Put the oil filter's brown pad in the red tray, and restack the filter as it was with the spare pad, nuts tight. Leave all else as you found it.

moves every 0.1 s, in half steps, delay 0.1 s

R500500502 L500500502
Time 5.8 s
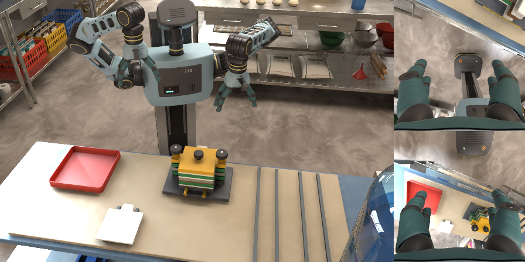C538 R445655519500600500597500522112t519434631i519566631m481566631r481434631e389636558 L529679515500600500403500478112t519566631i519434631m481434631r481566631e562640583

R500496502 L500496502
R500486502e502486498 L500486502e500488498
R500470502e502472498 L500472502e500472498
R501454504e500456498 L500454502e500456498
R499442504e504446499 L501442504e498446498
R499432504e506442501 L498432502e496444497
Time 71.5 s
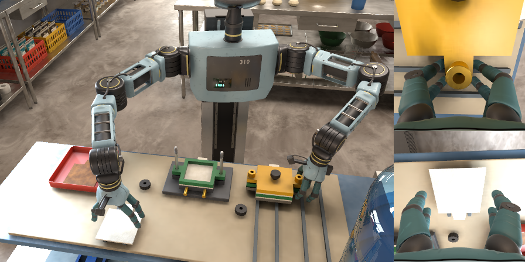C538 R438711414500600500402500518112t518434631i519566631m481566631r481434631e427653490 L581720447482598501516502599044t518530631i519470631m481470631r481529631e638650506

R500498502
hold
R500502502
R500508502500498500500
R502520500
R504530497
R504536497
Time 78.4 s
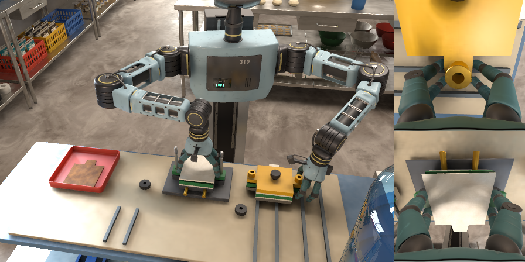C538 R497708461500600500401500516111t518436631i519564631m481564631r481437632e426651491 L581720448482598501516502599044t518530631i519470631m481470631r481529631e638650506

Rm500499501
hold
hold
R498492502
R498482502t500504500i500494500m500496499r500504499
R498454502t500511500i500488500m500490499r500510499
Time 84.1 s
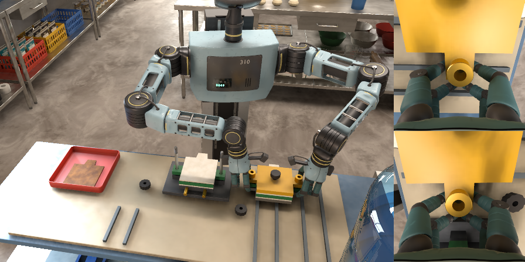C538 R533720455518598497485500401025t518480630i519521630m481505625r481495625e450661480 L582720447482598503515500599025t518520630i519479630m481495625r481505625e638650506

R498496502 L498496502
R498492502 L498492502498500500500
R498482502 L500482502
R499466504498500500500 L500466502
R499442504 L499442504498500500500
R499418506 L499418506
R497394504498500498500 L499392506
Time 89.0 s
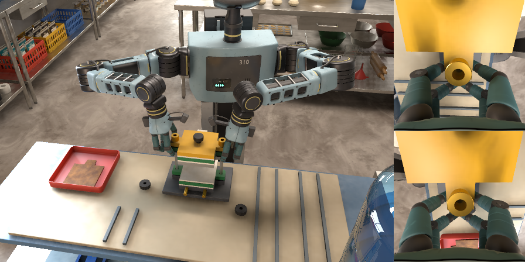C538 R472690465518598495484498401025t519480630i519521631m481505626r481495625e406652517 L521690457482598501516502599025t519520630i519479631m481495625r481505625e602634487

R503508504 L504510503
R503508504 L504510503498500500500
R501492504 L503490504
hold
hold
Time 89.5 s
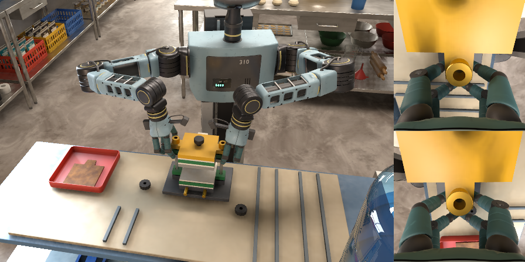C538 R472693465518598495484498401025t519480630i519521631m481505626r481495625e406652517 L521693457482598500515503599025t518520630i519479631m481495625r481505625e602635487

L504490503500500502500
hold
R503494504i501457471r500524483
R503492504 L503492504
R501486504 L503484504
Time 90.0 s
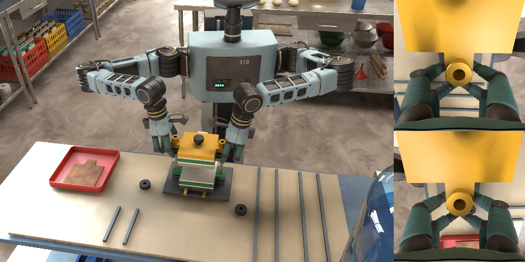C538 R472691465518598495484498401025t519480630i519521631m481505626r481495625e406652517 L521691457482598500515502599025t518520630i519479631m481495625r481505625e602635487

R501480504 L503480504
hold
hold
hold
R503494504
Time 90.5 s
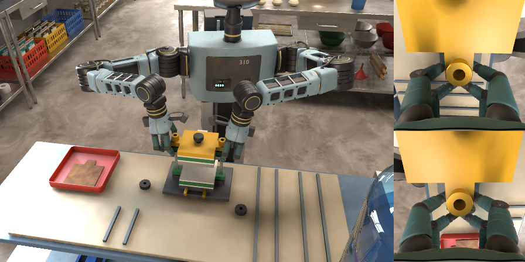C538 R472690465517598495484498401025t519480630i519521631m481505626r481495625e406652517 L521690457482598500515502599025t518520630i519479631m481495625r481505625e602634487

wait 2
R501496504 L504496503
R501498504502500500500 L503498504502500500500
R501502504 L503502504
R501506504 L503506504
R501508504 L503508504
R503508506 L505508505
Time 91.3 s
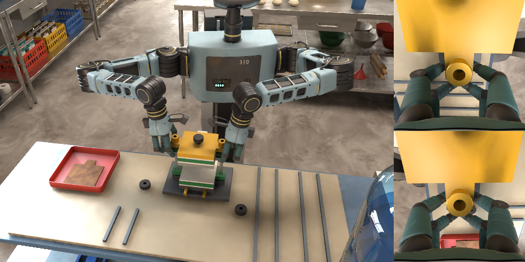C538 R472691465517598496484499401025t519480630i519521631m481505626r481495625e406652516 L521691457483598501515501599025t518520630i519479631m481495625r481505625e601634487

R503508506 L505508505
R503510504 L504508503
R501508504 L502508502
R501506504 L503508504
R501506504t500528487i501456470 L503508504
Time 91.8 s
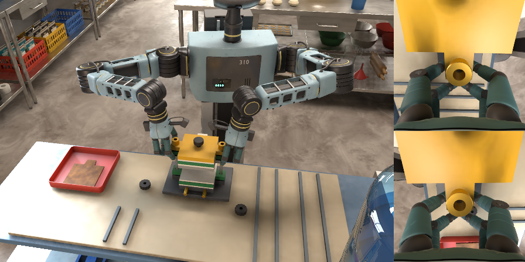C538 R472694465517598496484499401025t519480630i519521631m481505626r481495625e406653517 L521694457483598501515501599025t518520630i519479631m481495625r481505625e602636486

R503506504i501456470 L503508504
R503508504i501457470 L504508503
R503508504i501457470 L503508504
R503508504i501457470 L503508504
R501508504i501457470 L503506504
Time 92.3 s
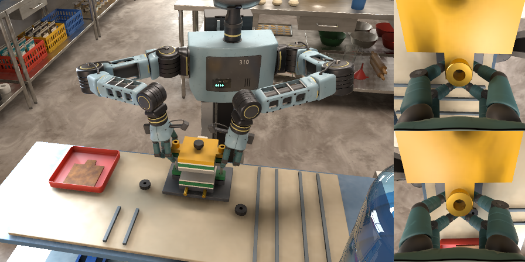C538 R472697465517598496484499401025t519480630i519521631m481505626r481495625e406653517 L521697457483598501515501599025t518520630i519479631m481495625r481505625e602637486

R501508504i501457470 L503506504
R501506504i501457470 L503508504
R503506504i501457470 L503508504
R503506504i501457470 L503508504t501472487i499544471
R503508504i501457470 L504508503
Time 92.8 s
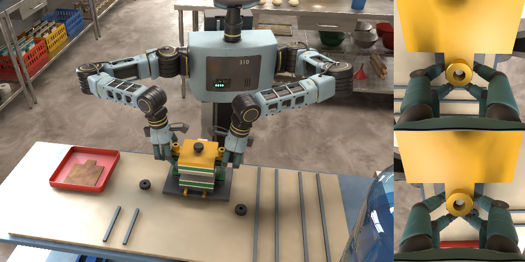C538 R472700465517598496484499401025t519480630i519521630m481505626r481495625e406654518 L521699457483598501515501599025t518520630i519479631m481495625r481505625e602638486

R503508504i501457470 L503508504
Ri501457470 L503504504
Ri501457470 L503500504
Ri501457470
Ri501457470
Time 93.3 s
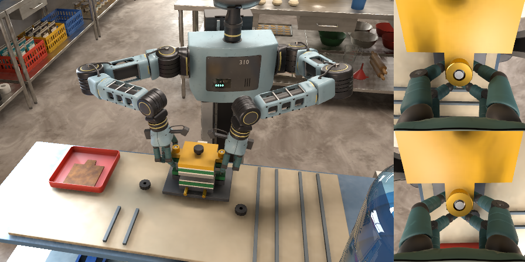C538 R472702465517598496484499401025t519480630i519521631m481505626r481495625e406655518 L521702457483598501516501599025t519520630i519479631m481495625r481505625e602639486

Ri501457470
Ri501457470
Ri501457470
R501496504i502457470 L503496504
R501504504i502457470 L503502504
R501518504i502457470 L503518504
R503528504t500528488i502456470 L503528504
R503524504i502456470 L503526504
R503516504i502457470 L503516504
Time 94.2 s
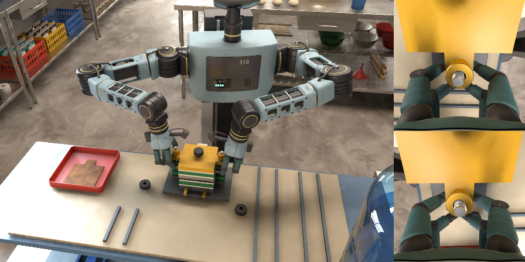C538 R472705465517598496484499401025t519480631i519521631m481505626r481495625e406655518 L521705457483598501516501599025t519520630i519479631m481495625r481505625e601641485

Rt500528487i502457470
Ri502457470
Ri502457470
Ri502457470
Ri502456470
Ri502457470
Ri502457470 L502496502
R502502502t500524490i502461476m500479486r500521486 L502502502t500475490i500539477m500521486r500479487
R502504502498498500500t500511497i501482493m500491495r500509495 L502502502500498502500t500489497i500518493m500509495r500491495
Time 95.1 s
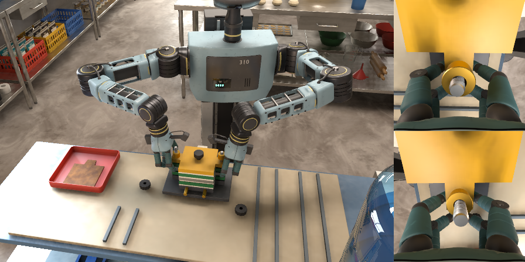C538 R472707465518598496484499401025t519480631i519521631m481505626r481495625e405656518 L521707457482598501516501599025t519520630i519479631m481495625r481505625e601642485

R502502502498496500500t500499500i500501500m500501500r500499500 L503502504500496500500t500501500i500499500m500499500r500501500
R502502502498494500500t500497500i500503500m500503500r500497500 L503502504500494500500t500503500i500497500m500497500r500503500
R502502500498492500500t500495500i500504500m500504500r500496500 L500502502500492500500t500505500i500496500m500496500r500504500
R502500500498492500500t500490500i500509500m500515503r500485503 L500500502502492500500t500509500i500492500m500485503r500515503
R500498502498492500500t500493500i500507500m500518504r500483504 Lt500507500m500482504r500517504
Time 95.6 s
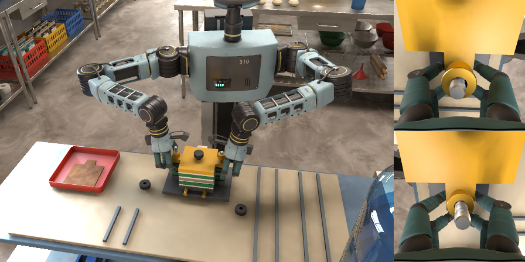C538 R472708465518598496488498401034t519475631i519525631m481509626r481491626e405656518 L521708457482598501512501599034t519525631i519475631m481491626r481509626e602642485

R495496505t500497500i500503500m500516504r500484504 L503490504t500503500i500497500m500484504r500516504
R487494506m500510502r500490502 L501482504m500490502r500510502
R470492504500496502500m500506501r500494501 L500464502500502500500m500494501r500506501
R454490500501494504500t500503500i500497500m500502501r500498501 L498446500500506500500m500496501r500504501
R436496486502484512500i500495500m500495500r500505500 L498432500502502498500e491466505
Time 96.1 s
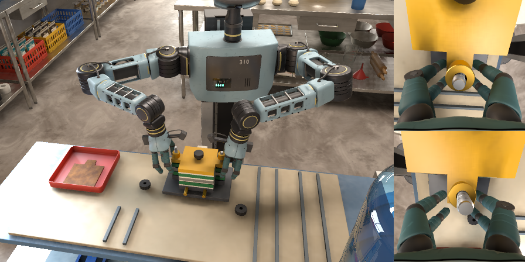C538 R469707465518598496491497400043t519470631i519530631m481527630r481473630e405656520 L521704458482598502511500599043t519530631i519470631m481472630r481528630e601641485

R428504471500474518500t500502500i500498500m500499500r500501500 L494426503501494494500t500497501i500503501m500502501r500498501
R426516459501468524500t500504499i500493499m500493499r500506499 L495436505502472486500t500495500i500508499m500508499r500492499
R434526456501464526500t500501500i500500501m500502500r500498500 L491450509503450475500t500498500i500502500m500502500r500498500
R447528463503470522500t500499501 L493466511502442471500t500492498i500511497m500511497r500489497
R464524475502478516500t500498501i500503501r500497501 L493478511501448476500t500499500i500500501m500499500r500501500
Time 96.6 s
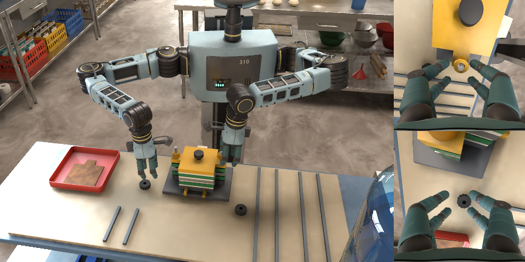C538 R455710459506600499510499401035t519474631i519525631m481524630r481475630e405656520 L519692458491600501496498600035t519526631i519475631m481476631r481524630e597633486

R480514487501488510500i500501500 L499488508500466484500i500499501m500498501r500502501
L501492506499482492500
Li500498500
hold
hold
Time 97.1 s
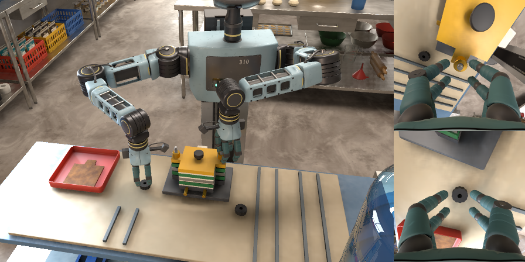C538 R451712456500600500518500402038t519473631i519527631m481527631r481473631e406657518 L519690459500600500476500597033t519525631i519475631m481475631r481525631e591629487

hold
hold
R504498501 L504500501
hold
R506498501
R504498501
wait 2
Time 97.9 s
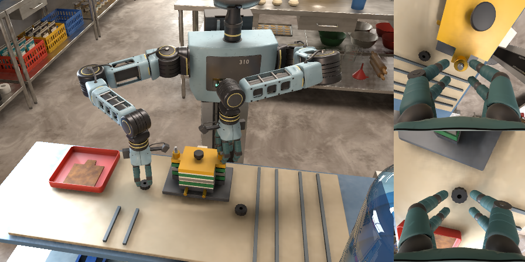C538 R451712456500600500517500402038t519473631i519527631m481527631r481473631e406657517 L519690459500600500476500597034t519525631i519475631m481475631r481525631e591629487

Lt500496500i500505500m500505500r500495500
hold
Lt500499499i500503499m500503499r500497499
Lt500491498i500513496m500514496r500486496
Lt500491497i500514495m500514495r500486495
Lt500497499i500506498m500506498r500494498
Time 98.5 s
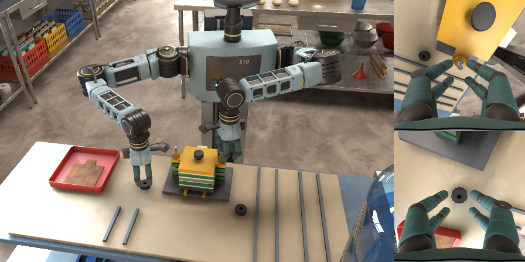C538 R451712456500600500518500402038t519473631i519527631m481527631r481473631e406657517 L519690459500600500476500597017t519517630i519484629m481485629r481515629e591629487

Lt500507502i500492502m500491502r500509502
Lt500511503i500486504m500485504r500515504
hold
Lm500493501
Lt500501500
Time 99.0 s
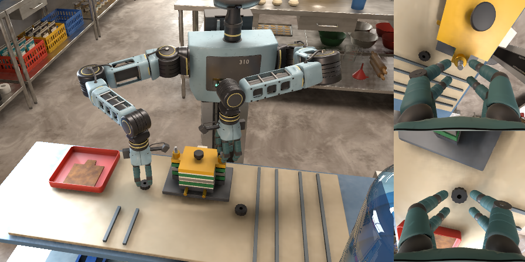C538 R451712456500600500518500402038t519473631i519527631m481527631r481473631e406657517 L519690459500600500476500597031t519525631i519477631m481477631r481523631e591629487

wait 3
L503490504t500502500i500497500m500498500r500502500
L504480501500498500500
L505468495500486500500
L510466485500468500500
L515480464500436500500
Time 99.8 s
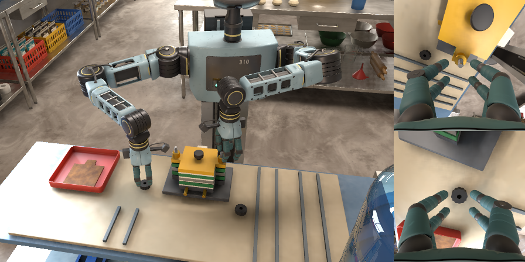C538 R451712456500600500518500402038t519473631i519527631m481527631r481473631e406657517 L519687459500600500474500597037t519527631i519473631m481473631r481526631e591628487

L521500445500404500500
L527520428500378500500e484502498
L532534419498362498500
L531538415498358498500
L530542419498360498500
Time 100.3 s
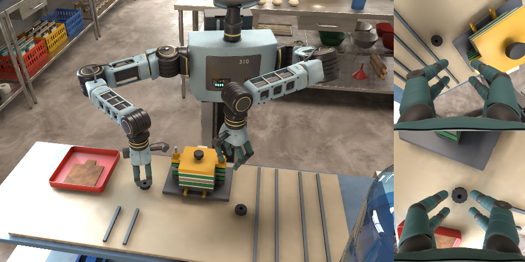C538 R451712456500600500517500402038t519473631i519527631m481527631r481473631e406657517 L523688448500600501421499561039t519527631i519473631m481473631r481527631e589628487

L527554428498374500500
L524570440498392500500
L520586453498414500500
L516596466498436500500
L511586476498456498500
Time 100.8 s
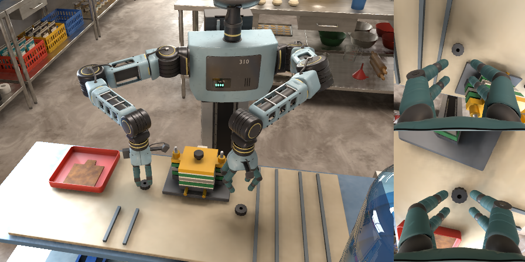C538 R451712456500600500518500402038t519473631i519527631m481527631r481473631e406657517 L528699433500600501402500481038t519527631i519473631m481473631r481527631e584635485

L508566487498472498500
L505536493498484500500
L504516499
hold
hold
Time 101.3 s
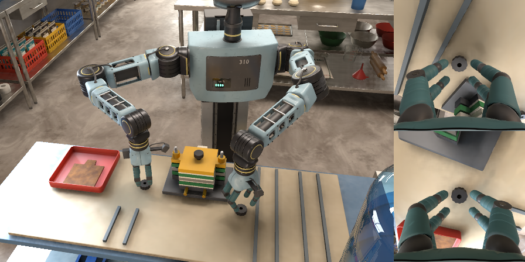C538 R451712456500600500518500402038t519473631i519527631m481527631r481473631e406657517 L529712429500600501408500460038t519527631i519473631m481473631r481527631e582641484

hold
R500504502 L500504502
R502510502 L501512504
R502522502 L503524504500502500500
R502530502500502500500 L503532504
R502534502500504500500 L503534504500504500500
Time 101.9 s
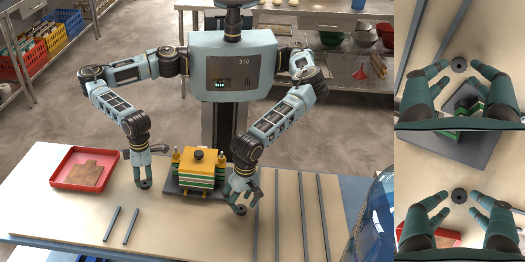C538 R451714456500600500517500402038t519473631i519527631m481527631r481473631e406657517 L529714429500600500408500460038t519527631i519473631m481473631r481527631e582642483

R502532502498506500500 L503532504500506500500
R503526504 L502524502498506500500
R503518504500504500500t500506500i500493500m500495501r500506500 L502518502t500494500i500506500m500506500r500493500
R501508504500500500500t500513500i500488500m500489501r500512500 Lt500488500i500512500m500512500r500488500
R500502502500498500500m500489500r500511500 L503504504500498500500t500495500i500504500m500504500r500497500
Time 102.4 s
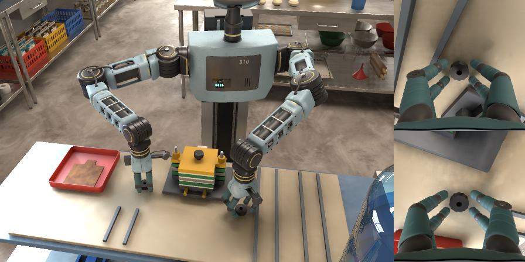C538 R452720456500600500515500401035t519474631i519525631m481526631r481474631e406659517 L529720429500600500407500463036t519526631i519474631m481474631r481525631e581645483

R500500502500494500500t500508497i500487496m500488496r500513496 L503500504500494500500t500491497i500514496m500513496r500486496
R502498502500494500500t500515493i500476489m500476489r500524489 Lt500482492i500528487m500527488r500472487
R502498502i500478490m500479491r500521491 L502498502500494500500t500476488i500536480m500535480r500464479
Ri500479490m500480491r500521491 L502498502t500479490i500532482m500531482r500468481
Rt499514494i500477489m500479490r500523489 Lm500530483
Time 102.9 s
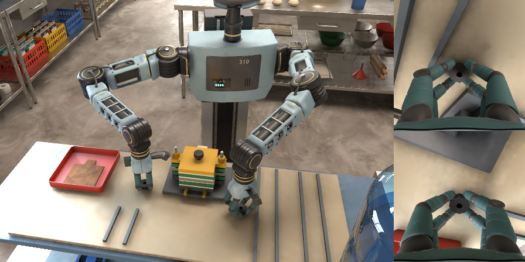C538 R451721456500600500517500401012t519486630i519514630m481515630r481485630e406659517 L529721429500600500408500461013t519514629i519486630m481486629r481514630e581646483

Lt499482492i500530483m500529484r500470482
Li500529483m500528484
Li500529484r500470483
R502496502t500513495i500478490r500522490 L501494504
R502490502 L501488504500498500500
R504476503498496500500 L499472508500484500500
R511456507498492500500 L496454515500460500500
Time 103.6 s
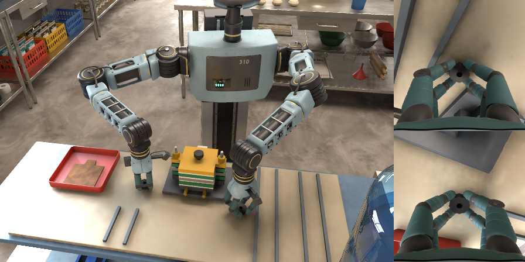C538 R451720456500600500517500402012t519486630i519514630m481515630r481485630e406659517 L529720429500600500408500460012t519514629i519486630m481486629r481514630e581645483

R519436508500486500500t499512495m500480491r500521490 L493436523500430500500e503450510
R528418510500480500500e504476485 L488422532500400500500t499483492i500528484m500527485r500471483
R534408512500474500500e510478481 L485414538500378500500
R538400513500472500500t499514494i500476488m500477489r500524488e509474477 L482410543500366500500
R542396515500470500500 L482410543500362500500
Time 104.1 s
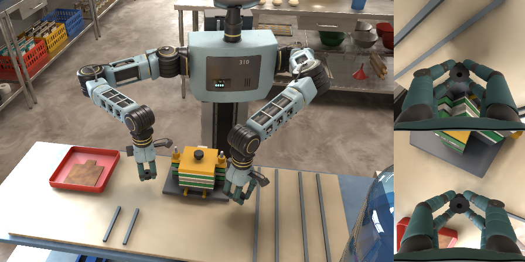C538 R455708457500600500527500404012t519486630i519514630m481515630r481485630e406655516 L527708434500600500439500421012t519514629i519486630m481486629r481514630e582635485

R542396515500470500500 L482410543500360500500
R547404516500468500500 L482412545500360502500
R547414518502470502500 L480412545502360502500
R553432519502472502500 L478422549502362502500
R557450519500476500500 L475436556502364500500
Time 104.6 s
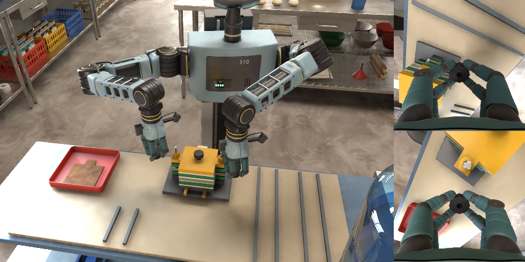C538 R464688459500600500547499412012t519486630i519514630m481515630r481485630e409651511 L523690442500600499531499405012t519514629i519486630m481486629r481514630e582621491

R559470520500478500500 L470456563502370500500e475444540
R559484520500482500500 L467476569500376500500e471448542
R553494519500486500500 L471488566500394500500e473456538
R544498514500490500500 L477496554500418500500e478470529
R532498510500492500500 L487498536502448502500e486482518
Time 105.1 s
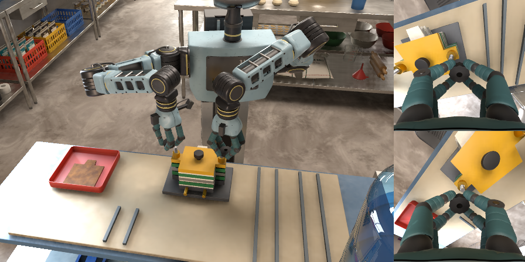C538 R475681463500600500560500420012t519486630i519514630m481515630r481485630e414649503 L517681454501600499594499465012t519514629i519486630m481486629r481514630e577609499

L494500519502472502500
hold
R503500504500500498500
hold
Lt499483493i501529484m501528485r501471483
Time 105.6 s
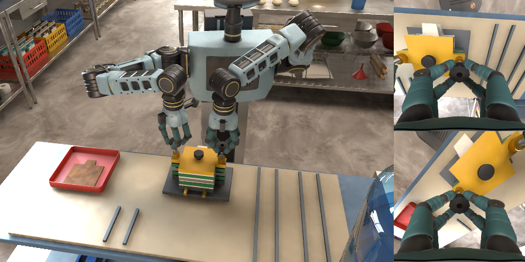C538 R479681464500600500563500422012t519486630i519514630m481515630r481485630e416648501 L515681458500600500599500488012t519514629i519486630m481486629r481514630e575607502

Rt499513495m501478490
R502500502 L502502502
R502504502 L502504502i501528484m501527485r501471483
R503508504 L502508502t499484493i501528485m501527485r501471484
R503510504r501523489 L502512502i501527485m501526485r501472484
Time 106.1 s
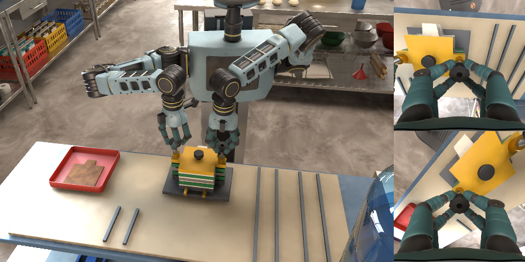C538 R478682464500600500563500422012t519486630i519514630m481515630r481485630e416649502 L515682458500600500599500488012t519514629i519486630m481486630r481514630e575607501

R503512504 L503514504i501527485m501526486r501472484
R502512502 L503514504t498485493i501527485m501526486r501472484
R502514502t499512495i501477489m501479491 L503512504i501527486m501526486r501472485
R502514502 L502512502i501527486m501526486r501473485
R502514502 L502514502i501527486m501526486r501472485
